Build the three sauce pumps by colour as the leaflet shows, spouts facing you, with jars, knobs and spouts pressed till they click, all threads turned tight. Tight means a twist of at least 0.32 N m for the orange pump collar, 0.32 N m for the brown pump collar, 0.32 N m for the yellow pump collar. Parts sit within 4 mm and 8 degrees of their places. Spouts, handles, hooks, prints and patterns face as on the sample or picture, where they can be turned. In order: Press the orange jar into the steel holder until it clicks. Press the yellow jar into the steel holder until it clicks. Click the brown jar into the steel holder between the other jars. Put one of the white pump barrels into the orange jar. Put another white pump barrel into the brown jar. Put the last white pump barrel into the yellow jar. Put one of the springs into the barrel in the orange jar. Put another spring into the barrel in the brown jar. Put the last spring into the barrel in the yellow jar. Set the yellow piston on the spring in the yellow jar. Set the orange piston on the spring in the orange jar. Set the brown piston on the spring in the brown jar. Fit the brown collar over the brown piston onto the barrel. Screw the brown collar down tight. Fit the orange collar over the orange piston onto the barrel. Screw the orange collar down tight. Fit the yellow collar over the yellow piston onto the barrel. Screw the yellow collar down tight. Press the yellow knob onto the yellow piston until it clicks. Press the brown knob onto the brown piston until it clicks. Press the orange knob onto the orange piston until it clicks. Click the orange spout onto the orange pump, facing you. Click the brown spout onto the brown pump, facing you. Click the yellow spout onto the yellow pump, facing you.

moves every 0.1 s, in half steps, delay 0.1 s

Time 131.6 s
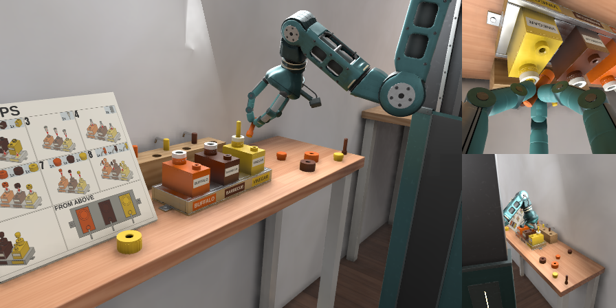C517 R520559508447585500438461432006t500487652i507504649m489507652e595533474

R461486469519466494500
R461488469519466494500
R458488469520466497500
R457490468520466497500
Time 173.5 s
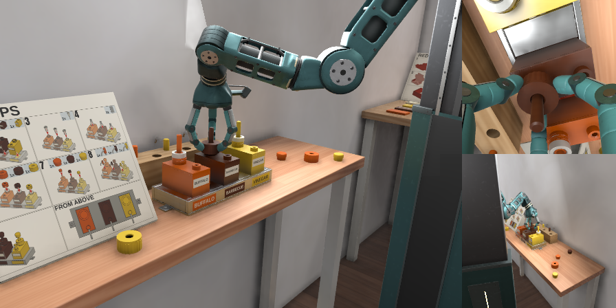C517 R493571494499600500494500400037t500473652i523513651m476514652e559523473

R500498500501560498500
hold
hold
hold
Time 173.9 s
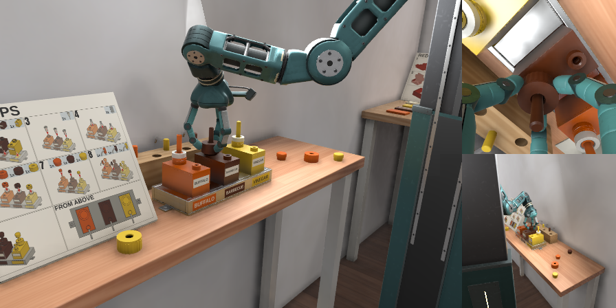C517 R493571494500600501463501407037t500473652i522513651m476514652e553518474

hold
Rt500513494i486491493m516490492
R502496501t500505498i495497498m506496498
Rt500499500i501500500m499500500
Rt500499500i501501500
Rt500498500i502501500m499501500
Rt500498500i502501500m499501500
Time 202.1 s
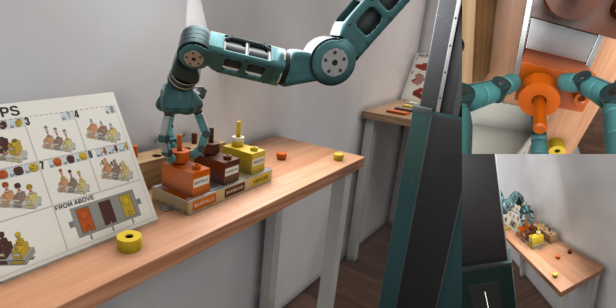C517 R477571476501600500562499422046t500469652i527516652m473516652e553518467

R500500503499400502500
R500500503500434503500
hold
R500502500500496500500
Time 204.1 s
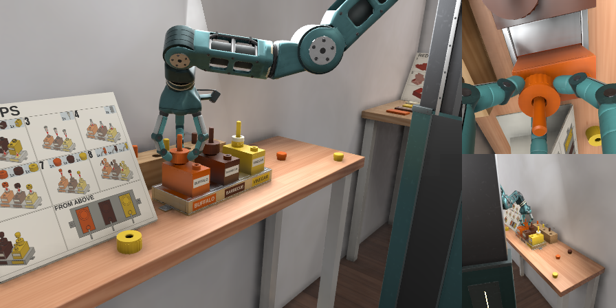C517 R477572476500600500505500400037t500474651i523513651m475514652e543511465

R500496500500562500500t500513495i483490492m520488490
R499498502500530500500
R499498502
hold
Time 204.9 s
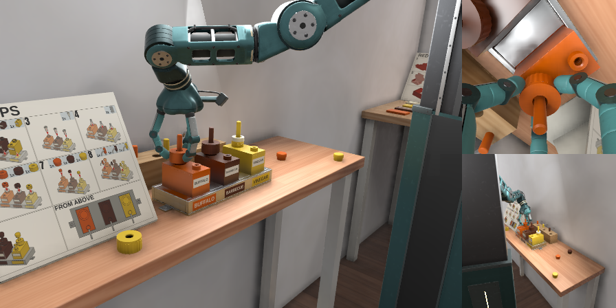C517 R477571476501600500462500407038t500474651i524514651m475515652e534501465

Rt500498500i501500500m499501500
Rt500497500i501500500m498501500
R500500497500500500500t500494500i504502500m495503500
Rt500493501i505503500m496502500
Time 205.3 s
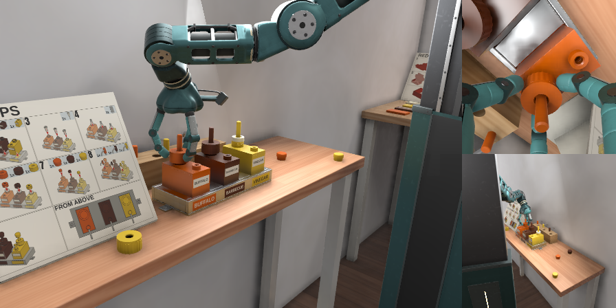C517 R477571476500600500461500408043t500472652i526515652m473515652e534501466

hold
R500494500
R502480501
R503468500500498500500t500499500
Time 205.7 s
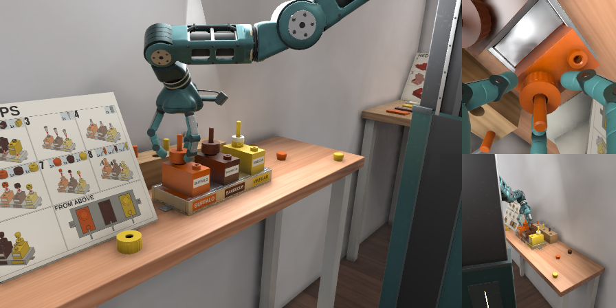C517 R477571476500600500461500408054t500465652i531518652m470518652e534501465

R504460495501492498500
R510464487504484495500
R522478471505476494500
R532498454505472494500
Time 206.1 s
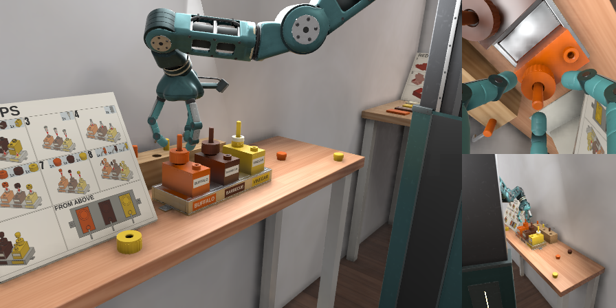C517 R477563475502600501466501406055t500465652i531518652m469518652e536503465

R531510435504472495500
R527516423502476497500
R525524414499484502500
R524534411495490504500
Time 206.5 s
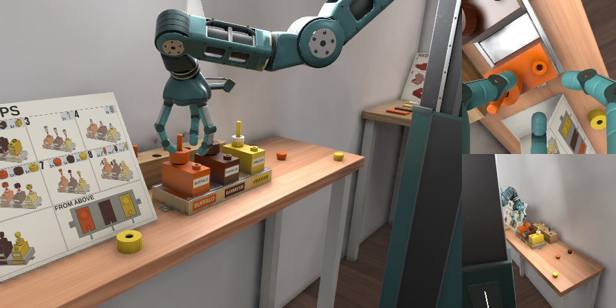C517 R484564463504600504485505401055t500464652i531518652m469518652e543509458

R528550419492492504500
R531560428492492504500
R533566439495492504500
R528562449498490503500
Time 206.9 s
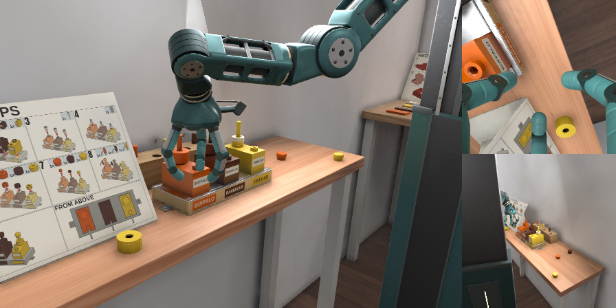C517 R489574446502600501491501400055t500464652i531518652m469518652e549513452

R520550463499492502500
R512532474500494500500
R505514486
hold
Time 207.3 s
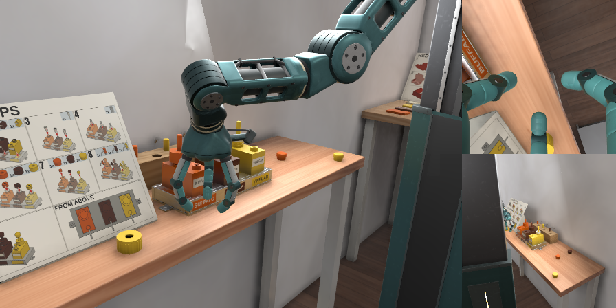C517 R494584438500600500497500400055t500464652i531518652m469518652e552514448

hold
hold
B506500500
B518500500
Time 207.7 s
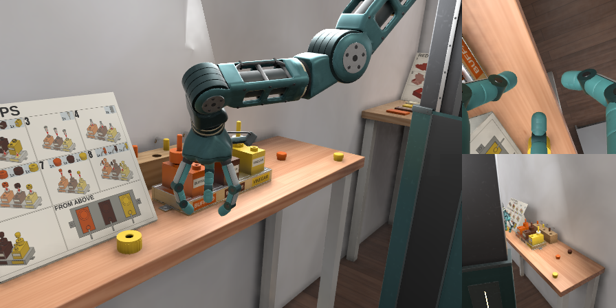C517 R494584437500600500497500400055t500464652i531518652m469518652e552514448

B534500500
B548500500
B557500500
B559500500
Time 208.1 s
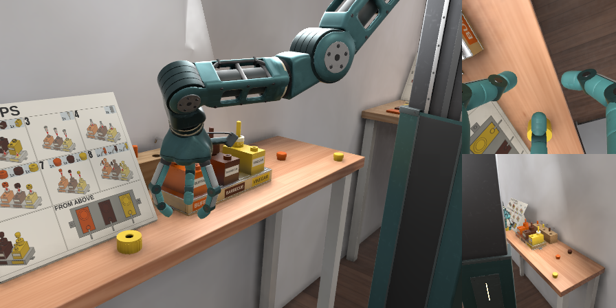C517 R482584431500600500497500400055t500464652i531518652m469518652e541514442

B555500500
R503498502 B544500500
B530500500
hold
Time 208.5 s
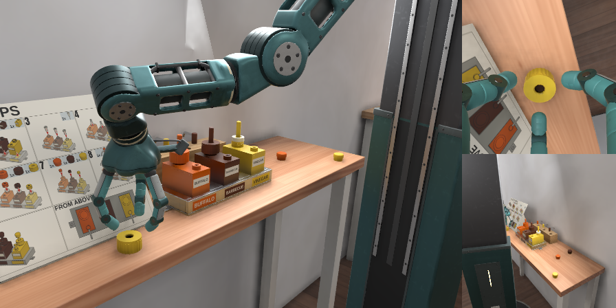C517 R462585420501600500497500400055t500464652i531518652m469518652e522514431

hold
hold
hold
hold
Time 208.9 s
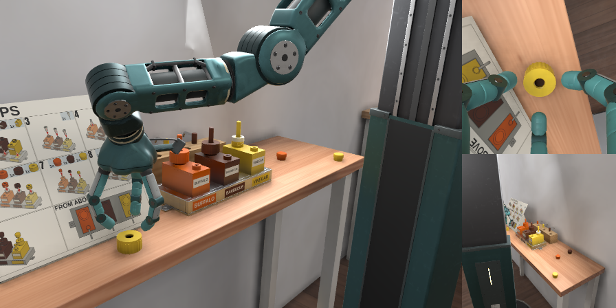C517 R462584420500600500497500400055t500464652i531518652m469518652e519514430

hold
R494504495500496500500
R495506496500490500500
R497510498500488500500
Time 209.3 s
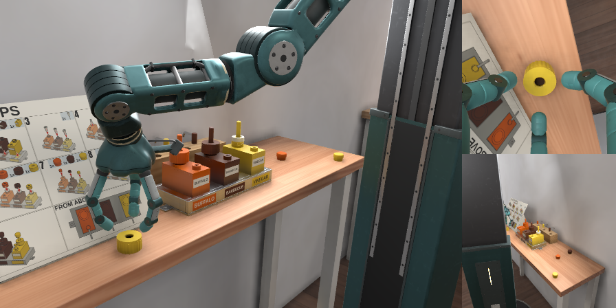C517 R461585419501600500499500400055t500464652i531518652m469518652e519514430

R498516499500488500500
hold
R498506499
hold
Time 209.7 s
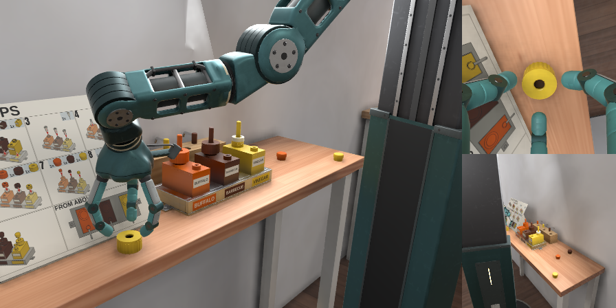C517 R460587419501600500506500400055t500464652i531518652m469518652e518513429

hold
R502508501500500503500
R503518502
R503528502
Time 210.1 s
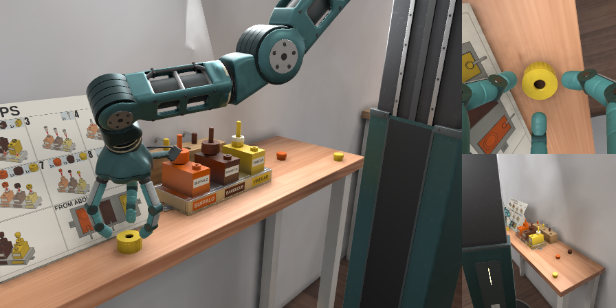C517 R460589419500600500506500400055t500464652i531518652m469518652e518513429

R500528500
R498522499
R498516499
hold
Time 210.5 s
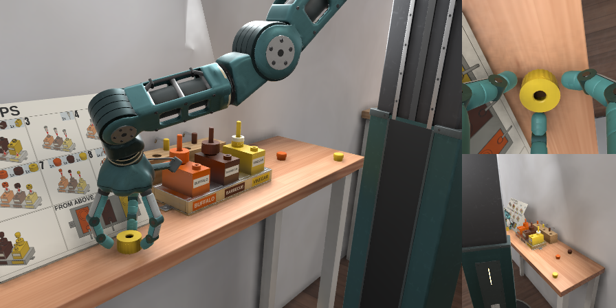C517 R460594419500600500506500400055t500464652i531518652m469518652e517512428

hold
hold
Rt500505500i496498500m504498500
hold
Rt500505500
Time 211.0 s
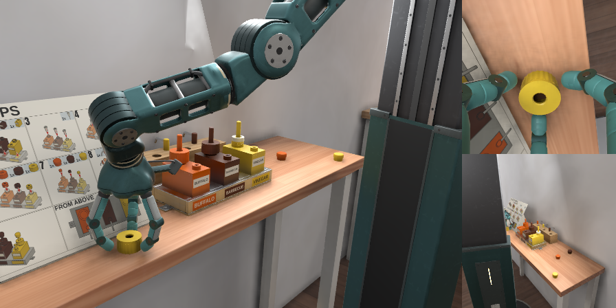C517 R461594419500600500506500400054t500465652i531518652m470517652e516511428

Rt500505500i496498500m504498500
Ri496498500m504498500
hold
Rt500503499i496498499m504498499
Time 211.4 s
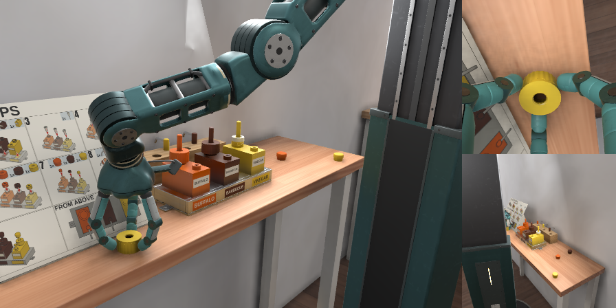C517 R461594419500600500506500400042t500472653i526515652m475515652e516511428

Rt500507497i492495497m508495497
Rt500510496i488493495m511494495
Rt500509497i489494496m510494496
Rm510494496
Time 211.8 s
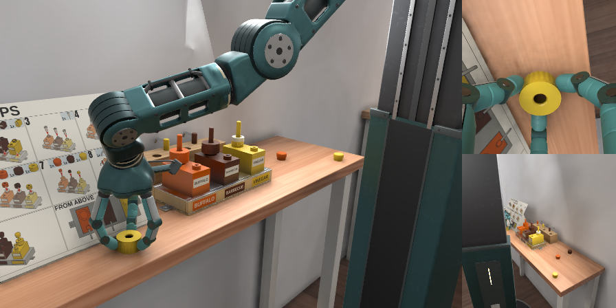C517 R461594419500600500506500400039t500473652i525514652m476514652e516511428

Ri489494496
hold
hold
R502482501
R504464505500498500500
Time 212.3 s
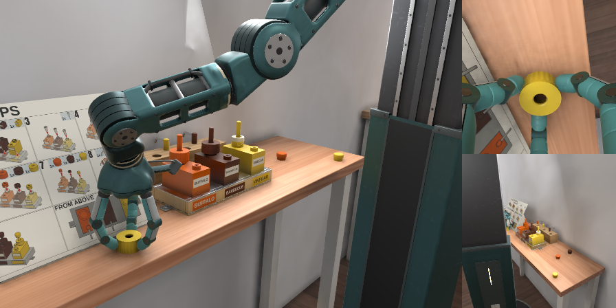C517 R461594419500600500506500400038t500474652i525514652m477514652e516511428

R513452522
R523450542500498500500
R537448565
R545450576
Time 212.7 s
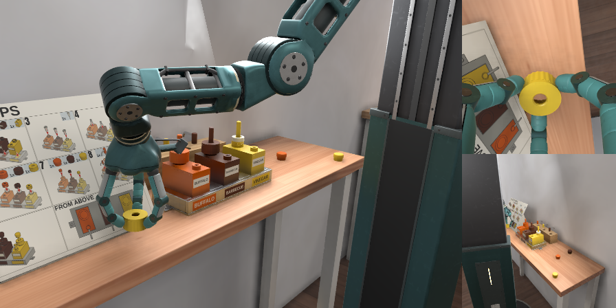C517 R464584425499600500507500400038t500474652i525514652m477514652e524518433

R549452584501498498500
R551454585
R551454585500498500500
R551456585500498500500
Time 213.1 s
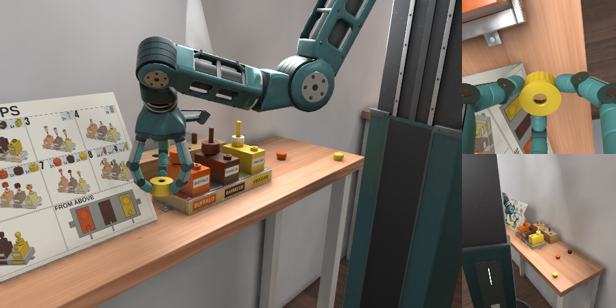C517 R475573444499600500508500400038t500474652i525514652m477514652e539528445

R551456585
R552458584
R552460584502500501500
R555462583502502501500
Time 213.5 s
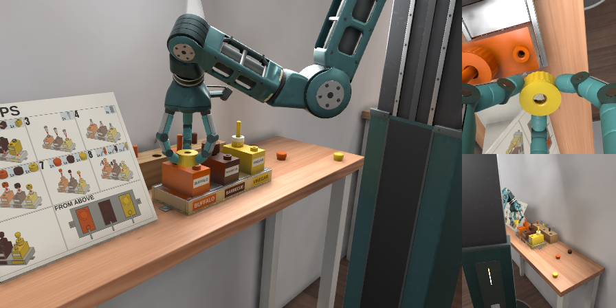C517 R484565459499600500509500400038t500474652i525514652m477514652e546530450

R557464585502506501500
R557464585501508498500
R553466587501510498500
R549466589501512498500
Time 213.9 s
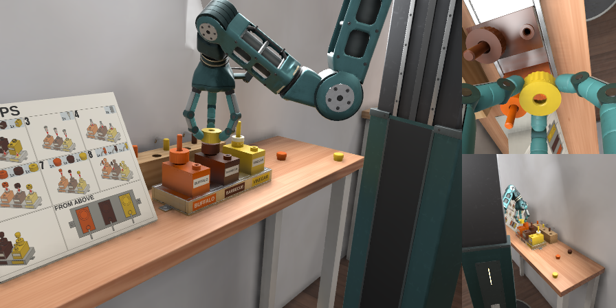C517 R495558477498600500505500400038t500474652i525514652m477514652e554532454

R544470592501512498500
R540474594501514498500
R536480599501514498500
R532484598501514498500
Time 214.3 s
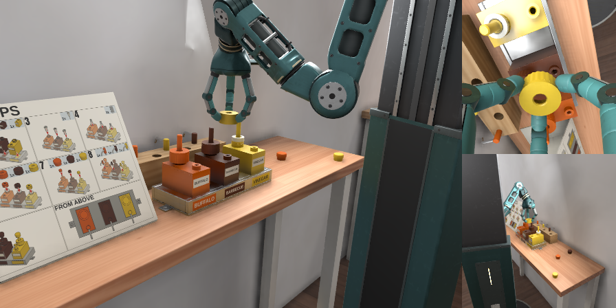C517 R504552496499600500496499400038t500474652i525514652m477514652e555532458

R527496585501514498500
R521508568501514498500
R513522542
R506528519503504500500
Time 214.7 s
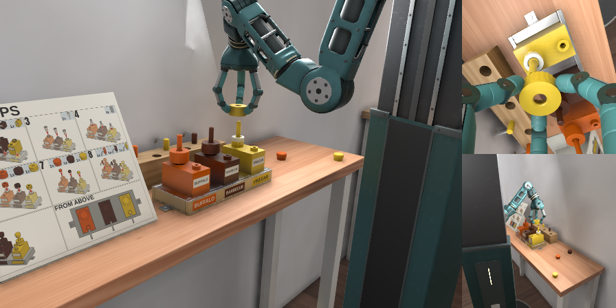C517 R509552512500600499486499401038t500474652i525514652m477514652e552531464

R502520501
R500508497
hold
hold
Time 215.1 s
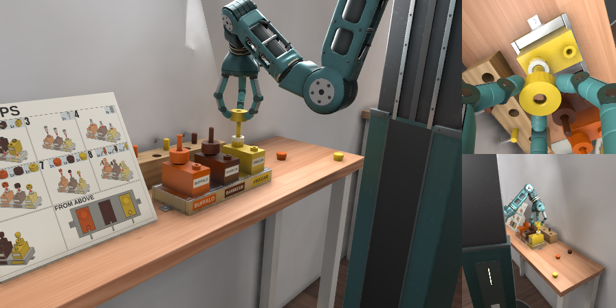C517 R509555513500600500485500401038t500474652i525514652m477514652e554532464

R502504504
R502506507
hold
R502502501
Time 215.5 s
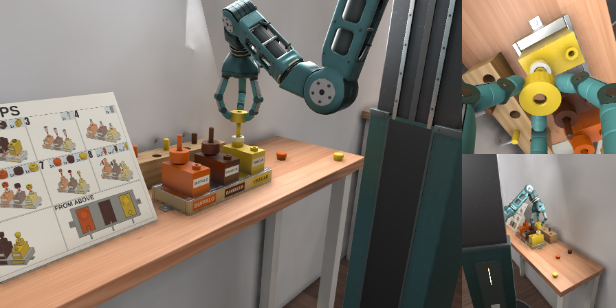C517 R510556514500600501485500401038t500474652i525514652m477514652e554532464

hold
R500500500
R500500500
R500508500497500500500
R500518500
R500530500
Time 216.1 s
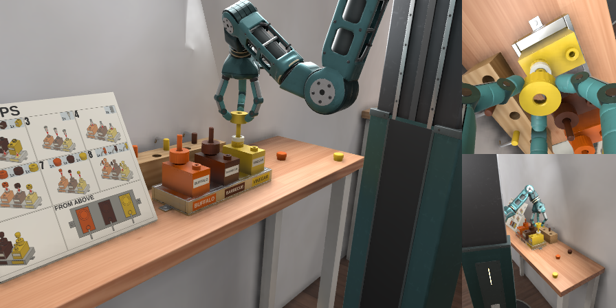C517 R510557514500600499485499401038t500474652i525514652m477514652e554532464

R501538498
R501544498
R498544499
R498532499
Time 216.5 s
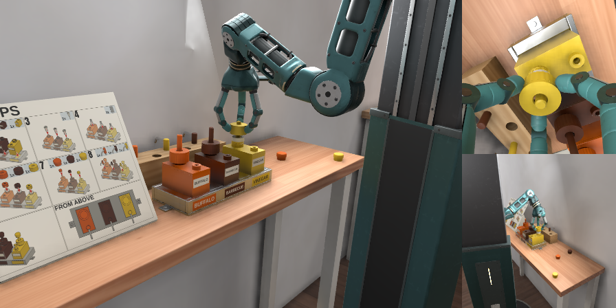C517 R510565514500600499485499401038t500474652i525514652m477514652e557532462

R500518500
R500508500
hold
hold
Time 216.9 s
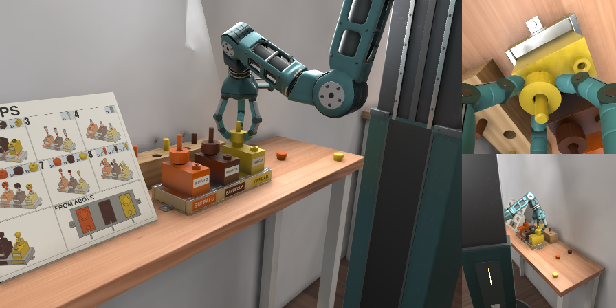C517 R510569514500600499485499401038t500474652i525514652m477514652e558532461

hold
R500498500500546500500
R500498500500584500500
R499500502501570498500
R499500502501530498500
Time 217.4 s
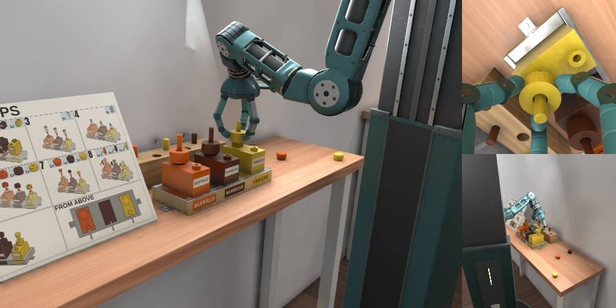C517 R510569514499600499458499409038t500474652i525514652m477514652e555532463

hold
hold
R500498500t500506498i492495497m507496498
Rt500502499i497498499m502499499
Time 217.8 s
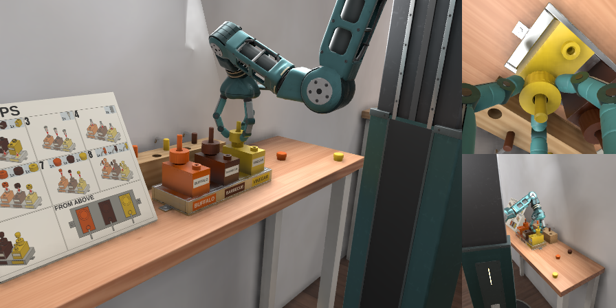C517 R510569514500600500446500416038t500474652i525514652m477514652e553531464

Rt500499500i501500500m499500500
R499502502500496500500t500499500i501501500
R496502505500484500500t500498500i502501500m499501500
R493502510500470500500t500498500i502501500m498501500
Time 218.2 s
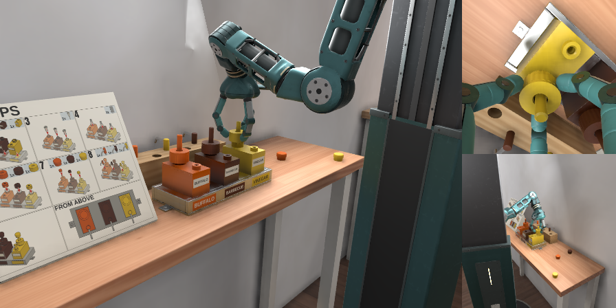C517 R509569514500600500447500415042t500472652i526515652m475514652e553531464

R488500513500462500500t500493500i504502500m495503500
R484500515500460500500t500488500i509505499m490506500
R481500516500460500500t500484500i513507499m486508500
R481500516500462500500t500482500i517510498m483510500
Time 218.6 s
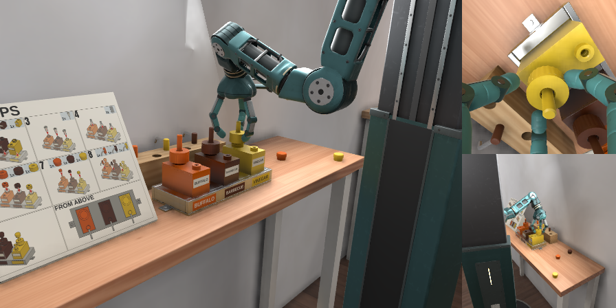C517 R507569516500600499469500405056t500466652i535520653m471517652e553531464

R480500513499470502500t500482500i519511498m483510500
R482498511500480503500t500481500i521512497m483510500
R483498510502490501500t500481500i517510499m483510500
R487500508t500482500i511506501m483510500
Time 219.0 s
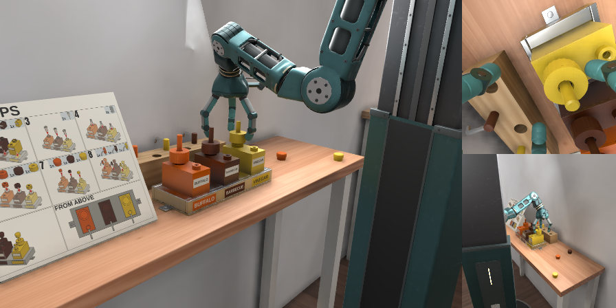C517 R503569519500600499489499401102t500443652i557533651m452528652e553531465

R491500506500498500500t500486500i506504502m486508500
R495500504t500489500i502501502m491505500
Ri500500501
Rt500498500
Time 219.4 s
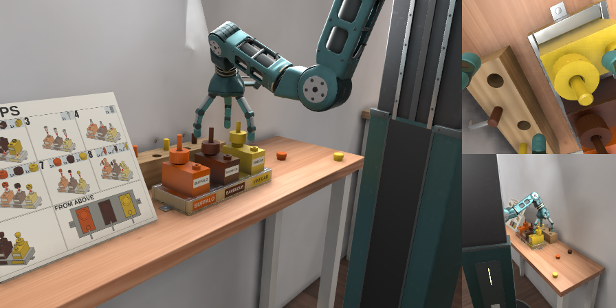C517 R501569520500600499492499400140t500422653i569540652m433539653e551531466

R500500500
hold
R497500500
R487500508
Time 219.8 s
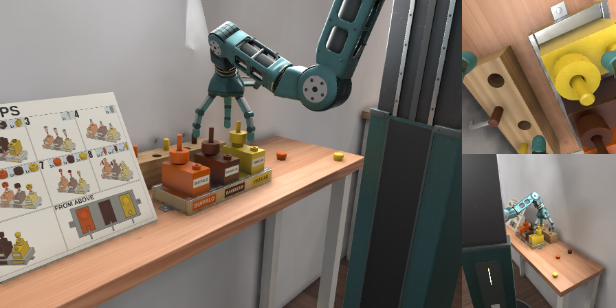C517 R501569520500600499492499400140t500422652i568539652m432539653e551531466

R475500514
R471500506
R470500493
R466500489i493496502
